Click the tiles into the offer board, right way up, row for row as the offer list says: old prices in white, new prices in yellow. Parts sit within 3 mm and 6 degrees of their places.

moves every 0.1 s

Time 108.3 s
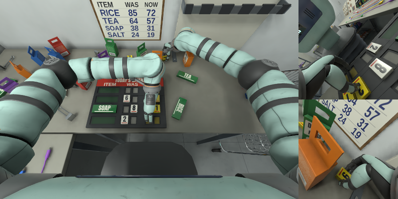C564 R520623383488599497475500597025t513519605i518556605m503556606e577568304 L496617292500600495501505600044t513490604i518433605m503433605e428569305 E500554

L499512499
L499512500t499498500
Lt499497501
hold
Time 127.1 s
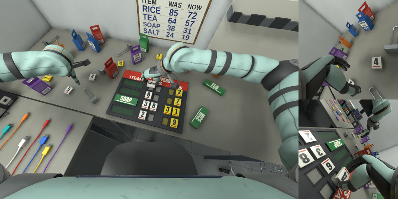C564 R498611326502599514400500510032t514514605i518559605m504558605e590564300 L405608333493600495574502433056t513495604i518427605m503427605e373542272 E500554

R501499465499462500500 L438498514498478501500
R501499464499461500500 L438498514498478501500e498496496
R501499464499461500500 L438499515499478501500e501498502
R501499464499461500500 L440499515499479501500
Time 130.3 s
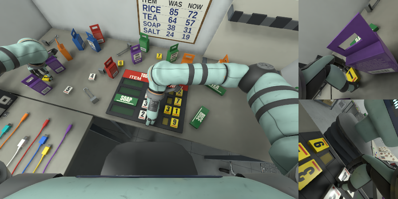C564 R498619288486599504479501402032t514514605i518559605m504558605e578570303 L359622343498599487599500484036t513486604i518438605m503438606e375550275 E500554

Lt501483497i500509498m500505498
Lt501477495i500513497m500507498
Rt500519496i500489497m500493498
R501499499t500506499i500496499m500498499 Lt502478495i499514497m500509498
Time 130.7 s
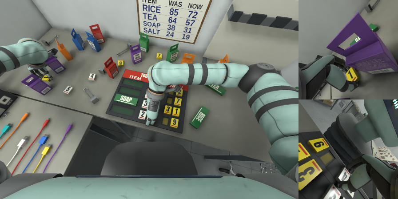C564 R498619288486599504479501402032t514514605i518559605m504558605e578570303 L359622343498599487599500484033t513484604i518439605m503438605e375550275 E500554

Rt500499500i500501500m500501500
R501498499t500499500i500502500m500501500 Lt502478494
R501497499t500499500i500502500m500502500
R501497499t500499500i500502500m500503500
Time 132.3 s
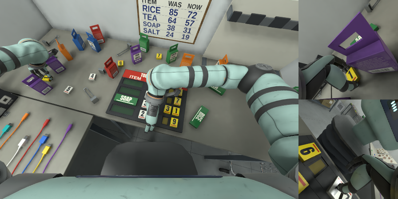C564 R497617283485599500480497402044t511510604i518566605m504567606e577571304 L359622344498599487599500484032t513484604i517439605m503439606e375550276 E500554

hold
R500509500t502500501i500504500m500503499 L501496500
R500501499t502495501i500507500m500506499 L501488500
R500492500497500501500t503493501m500506500 L504477499500501500500
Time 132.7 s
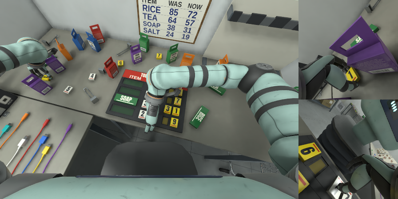C564 R497617282486599500480497402047t512510604i518570605m504570605e577571303 L360620344498599487599500484032t513484604i517439605m503439606e375549276 E500554

R500484503498503501500t503493501 L514465497500504500500
R502480506499507500500t500497500 L528460493500508500500
R504485516499515500500 L545471489500512500500
R506491528499525499500 L560488488500516500500
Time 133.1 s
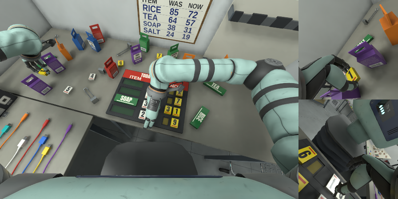C564 R498610286485599500468496405057t514504605i518573605m504574605e581567303 L371607341497599488596500472032t513484604i517439605m503439606e373541271 E500554

R507496538499533498500t499501500 L568497487499519500500
R507498545500538498500 L570499486499520500500t500478494
R507499546500540499500 L570499484499520500500
R507498546500540499500 L569499482499520499500e513502519
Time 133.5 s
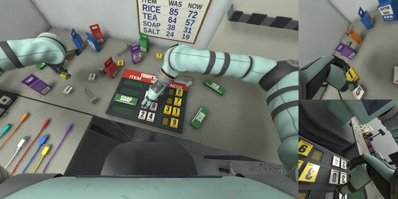C564 R500610303490599505428496431056t513505605i518573605m504574605e590564299 L397606336492599489586501448032t513484604i517439605m503439606e374541274 E500554

R507498546499540499500 L569499481500520499500
R507499546499540499500 L569499479500520499500
R507500546499540499500 L568500478499520499500
R506499547499540499500 L567500477499520500500
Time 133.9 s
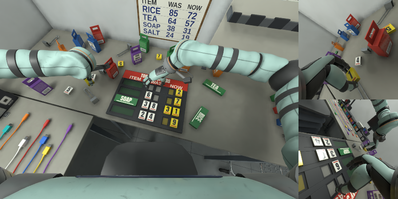C564 R503610324496600507401497486056t513505605i518573605m504574605e594561298 L427607329490599492566501425032t512484604i517439605m503438606e383544286 E500554

R506499547499540499500 L566500475499520500500
R506498547499541500500 L566499472499520499500
R506498547500541500500 L565499470500520499500
R507498546500540500500 L564499469500520499500
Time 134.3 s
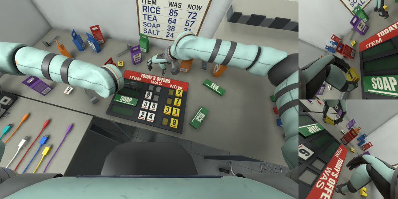C564 R506610348501600504415499553056t513505605i518573605m504574605e590558301 L459607316487599496536501407032t512484604i517439605m503438606e401545300 E500554

R506498546499540500500 L563499467499520499500e557506524
R506499547499540501500 L563498466499520500500e561505520
R506498547500540501500 L562498465500520499500e565501514
R506498545500540501500 L561499463500520499500e565502507
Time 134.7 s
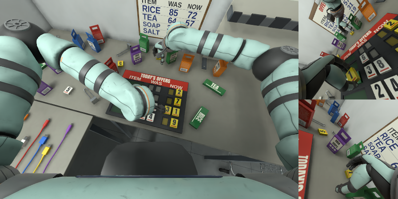C564 R509610369501600500461500592056t513505605i518573605m504574605e579558306 L487607302486599500506501400032t512484604i517439605m503438606e430545309 E500554

R505498540501536500500 L559500463499520499500e561508500
R503497534501530500500 L555501465499518499500e553515495
R501498521501520500500 L543510472499514499500e539524492
R500498510501510500500 L530518480500510499500e523530492
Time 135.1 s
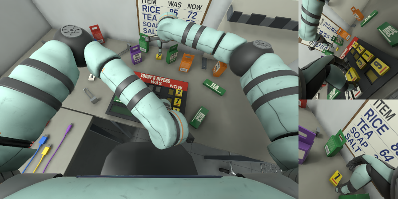C564 R511610383500600499502501600056t513505605i518573605m504574605e564557309 L508608289486599503482500402032t512484604i517439605m503438606e454549308 E500554

R499498503501504500500 L516518488500506499500
L505514495t502479494m501509497
R499499499501500499500 L501507498
hold
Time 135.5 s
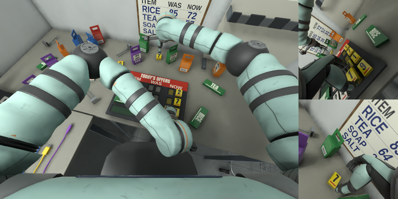C564 R511610386500600500508500600056t513505605i518573605m504574605e562557309 L514616286487599504475500403033t512484604i517439605m503439606e457557306 E500554

L499499499
R499498498
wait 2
R499498498 L499499499
R498498498
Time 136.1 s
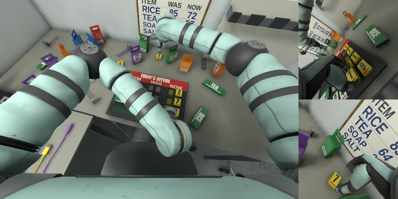C564 R511610386500600500508500600056t513505605i518573605m504574605e562557309 L514616286487599504475500403033t512484604i517439605m503439606e457557306 E500554

L499499500
hold
hold
hold
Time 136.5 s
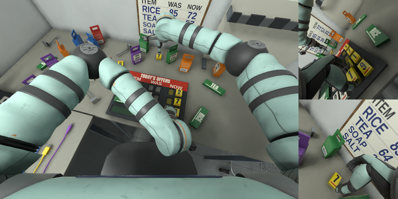C564 R510610385500600500508500600056t513505605i518573605m504574605e562557309 L514616286487599503475500403033t512484604i517439605m503439606e457557306 E500554

R500508499t500504500i500494500m500495500 L500501498
R501517498 L500503498
R501521498i500494500m500495500 L500505498
R501522499t500503500i500495500m500495500 L500506498
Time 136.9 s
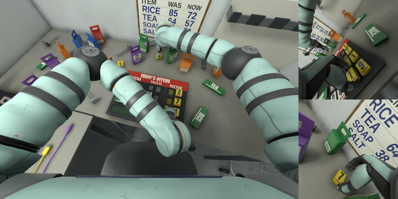C564 R511618385500600500508500600047t513509605i518567605m504568605e561561309 L514618286487599504475500403033t512484604i517439605m503439606e457559306 E500554

R500516498t500504500i500495500m500495500 L500504499
R500510498i500495500m500495500 L500503499501500499500
Rt500504500i500495500m500495500 Lt503478494
Rt500504500i500495500m500495500 L499500498
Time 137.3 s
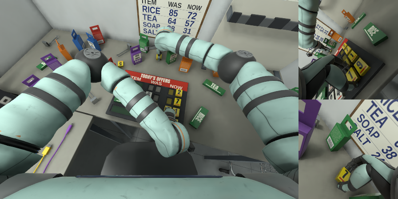C564 R511623385500600500508500600037t513512605i518561605m504562605e559564308 L514620286488599505475501403033t513484604i517439605m503439605e457560306 E500554

Rt500505500i500496500m500495500
Rt500500499i500501500m500495500
Rt500508499i499496499m500498499
Rt501517497i499490498m500496498
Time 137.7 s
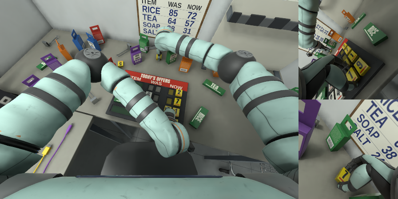C564 R511623385500600500508500600035t513513604i518560605m504560606e559564308 L514620286488599505475502403033t513484604i517439605m503439605e457560306 E500554

Rt501524495i499486497m500494498 Lt501483496i500511497m500506498
Rm500493498 Lt500494499i500504499m500502499
Rt502523494i500485496m500491497 Lt500501500i500499500m500499500
L500499499t500501500i500499500m500499500
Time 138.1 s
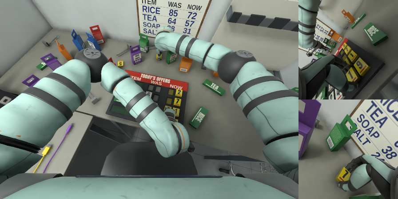C564 R511623385500600500508500600033t513515604i518560605m504560605e559564308 L514620286488599504475501403035t513486604i517438605m503438605e457560306 E500554

L500498499t500501500i500498500m500498500
L499497499t500502500i500497500m500497500
L499496499t500504500i500495500m500494500
L500492499t500503500i500496500
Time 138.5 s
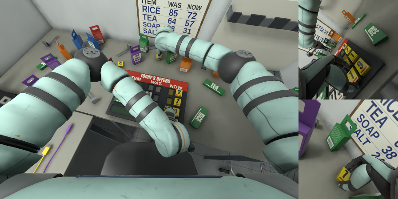C564 R511623385500600500508500600033t513515604i518560605m504560605e559564308 L514619286488599504475501403042t513489604i517435605m503434605e457560306 E500554

L500488501t500501500m500497500
L503490512503500500500e493501502
L506495521506500499500
L503503515
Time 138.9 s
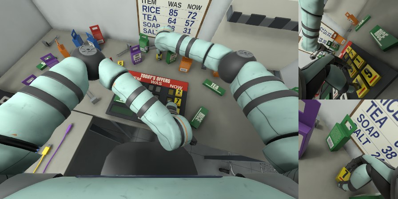C564 R511622385500600500508500600033t513515604i518560605m504560605e559564308 L516616292489599509475506403044t513489604i517433605m503432605e455559306 E500554

L500508505
L500509499m500501500
L499512498t500498500
L498512499t501499501
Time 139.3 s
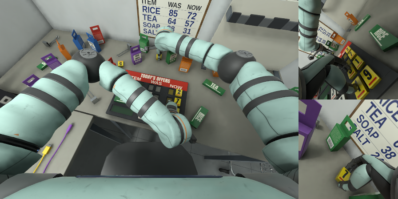C563 R511622386500600500508500600033t513515604i518560605m504560605e559564309 L516618293489599508475505403043t510488603i517433605m503433605e454561307 E500554

L498511501t503500502
hold
Lt504500502
R499497500 L497509500t505503502i500497500m500497500
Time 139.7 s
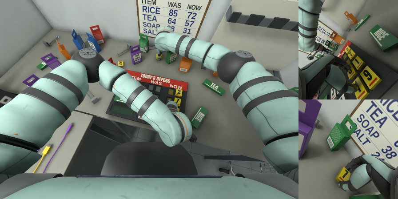C563 R511623386500600500508500600033t513515604i518560605m504560605e559564309 L517617293489599507475504403044t510489604i517433605m503433605e454561307 E500554

R500489499 L497502500t505507501i500494500m500493500
R500478497 L497493500t505508501
R502461488500501500500 L495484500t504509500
R504447475500502500500 L490474502502500499500t500503500
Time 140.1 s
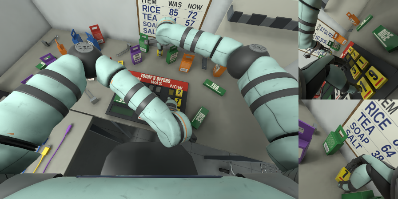C564 R512610381500600500509500600033t513515604i518560605m504560605e564559308 L515613293489599509475506403057t515497605i517427605m503427605e454557306 E500554

R507443460500503500500e533470498 L478460510501499499500t498500499e472473509
R509449448499504500500 L464449518500498499500t497498499e451468509
R510467443499505499500 L452452525499497498500e434474503
R511485441499505499500 L445463530499496498500e423488495
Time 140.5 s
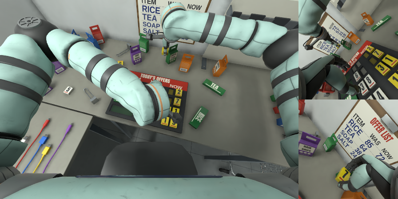C564 R516592360500600502515498599033t513515604i518560605m504560605e580547307 L498593303492599508479506402056t513495604i517427605m503426605e434545310 E500554

R511498441498504500500 L443479531499496499500e421507486
R511508441498504500500 L443492531498496499500e423519476
R511522442498505499500 L443498531499496499500e427521468
R511536445498505499500 L443499531499496499500e435516462
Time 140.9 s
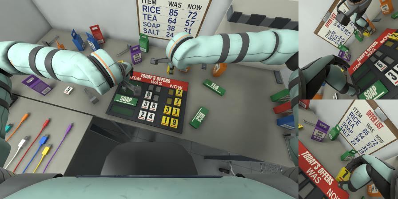C564 R521599335500600501522499598033t513515604i518560605m504560605e590545303 L473590316494600504484503401056t513495604i517427605m503426605e401549300 E500554

R509543456499504499500 L443499531499496499500
R506542470 L444499531499496499500
R503530483499501500500 L445500531499496499500
R501516493 L445503530500497499500
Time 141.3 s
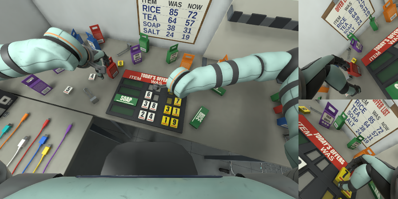C564 R524614324500600501524499597033t513515604i518560605m504560605e591554301 L448590331497600502490501400056t513495604i517427605m503426605e379551281 E500554

R501507498 L444513530500497498500
L445525530499496498500
L452535527499497499500
L460540522500498499500
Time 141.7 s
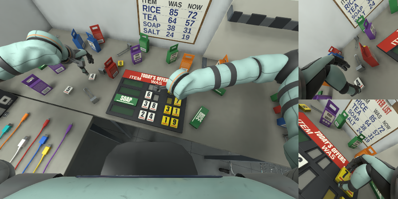C564 R524616324500600500524500597033t513515604i518560605m504560605e591556301 L425603343500600500495500400056t513495604i517427605m503426605e371553268 E500554

L474531514500498499500
L489517506
L498506501
hold
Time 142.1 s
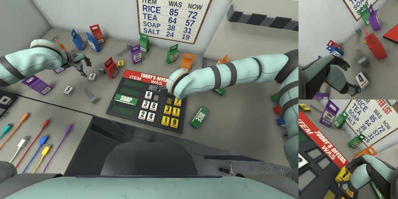C564 R524616324500600500524500597033t513515604i518560605m504560605e591556301 L419610346500600500496500400056t512495604i517427605m503426605e370556266 E500554

hold
hold
hold
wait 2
R502499499 L502498499
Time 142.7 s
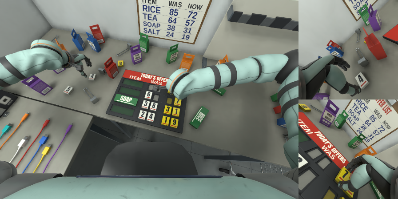C564 R524616324500600500524500597033t513515604i518560605m504560605e591556301 L419610346500600500496500400056t512495604i517427605m503426605e370556266 E500554

hold
hold
hold
R501501499500501500500 L501508499t500494500i500506500m500505500
R502503499 L502518499
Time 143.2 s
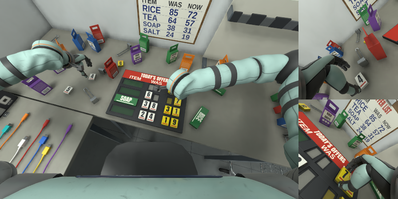C564 R524616324500600500525500597033t513515604i518560605m504560605e591556301 L420612346500600500496500400054t513494604i517428605m503427605e371558266 E500554

R502505498501501500500 L501522499500499501500t500494500m500505500
R501505498 L501522499t500495500i500505500m500505500
R501504499 L501517499t500496500i500505500m500505500
R501503499 L501509499t500496500i500505500m500505500
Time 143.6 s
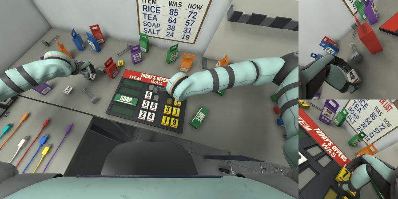C564 R525619323500600501526499597033t513515604i518560605m504560605e591558301 L420621346500600500497500400040t513487604i517435605m503434605e372563267 E500554

R500501499 L500503498t500496500i500505500m500505500
R500500499 Lt500496500i500505500m500505500
Lt500501500i500499500m500505500
Lt501493499i500504499m500502499
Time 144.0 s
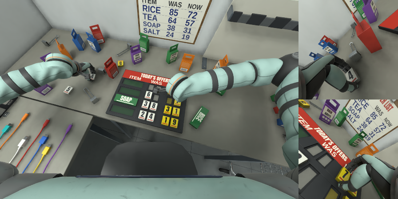C564 R524619324500600501526499597032t513515604i518560605m504560605e591558301 L420622346500600500497500400036t513486604i517438605m503438606e372564266 E500554

Lt501484497i500509498m500504498
Lt502477495i500514497m500505498
Rt501517497i499488497m500493498 Li500513497m500506498
Rt500506499i500496499m500498499 Lt501478495i500514497m500508498
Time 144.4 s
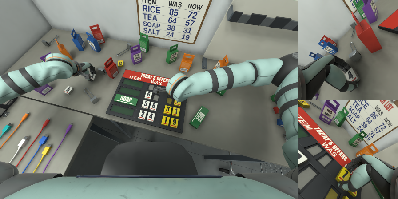C564 R524619324500600501526499597033t513515604i518560605m504560605e591558301 L420622346500600500497500400033t513484604i518439605m503438605e372564266 E500554

R501498499t500499500i500501500m500501500
Rt500499500
R500497499t500499500i500502500m500502500
R500496499t500498500i500502500m500503500 L501499499
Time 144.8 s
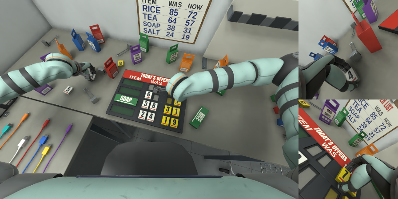C564 R524619324500600501526499597037t513512604i518562605m504562605e591558301 L420622346500600500497500400033t513484604i518439605m503439605e372564266 E500554

R501495499t500496500i500506500m500505500
R501492499t500498500
R501489501t500500499
R504491511503500500500t500501500
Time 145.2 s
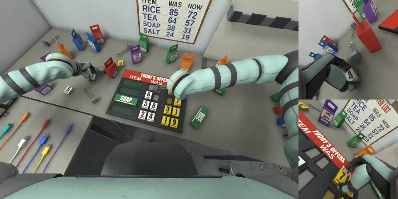C564 R525616325500600502526498597044t513510604i518567605m504567605e591556301 L420622346500600500497500400033t512484604i518439605m503439605e372564266 E500554

R506495520505500499500t500501500i499500500
R505502515504500499500
R502508504
R500510499
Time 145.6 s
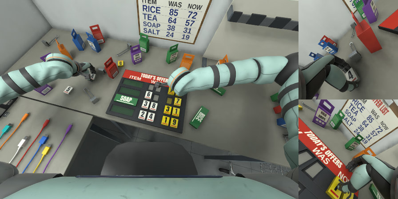C564 R526617330501600506526494596043t512511604i517567605m504567605e592557300 L420622346500600500497500400033t512484604i518439605m503439605e372564267 E500554

R501511499
R501511499t501500501
hold
R502510500
